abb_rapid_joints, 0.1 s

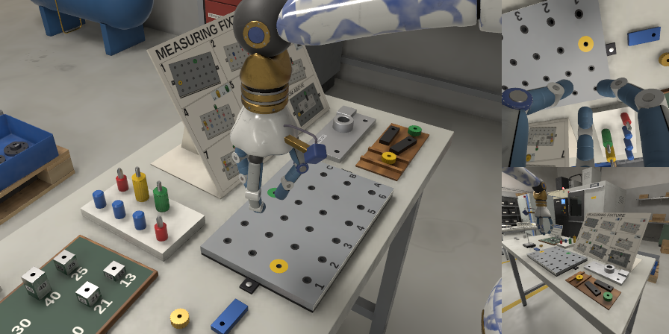R joints -16 31 -15 75 8 75 -30, 579 58 146, -1 0 -100, 86 51 0, 31, tips 0 -24 147, 20 11 147, -20 11 147. Torso joints 470. Base. Camera 427 573 593, 25 -76 -60, -95 -31 -1
MoveAbsJ [-15.9,31.2,-15.0,75.5,8.3,74.6,-29.7], vmax, fine, tool0;
g_MoveTo 30.6;
Set_thumb [0.0,-23.8,146.5];
Set_index [20.0,11.4,146.5];
Set_middle [-20.1,11.4,146.5];
Set_torso [469.8];
Set_base [0.0,0.0,0.0];

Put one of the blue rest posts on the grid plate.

MoveAbsJ [-15.9,31.3,-14.9,75.4,8.3,74.6,-29.7], vmax, fine, tool0;
g_MoveTo 31.9;
Set_thumb [0.0,-23.5,146.1];
Set_index [20.8,12.1,146.5];
Set_middle [-20.8,12.1,146.5];
Set_base [0.9,0.9,-0.1];
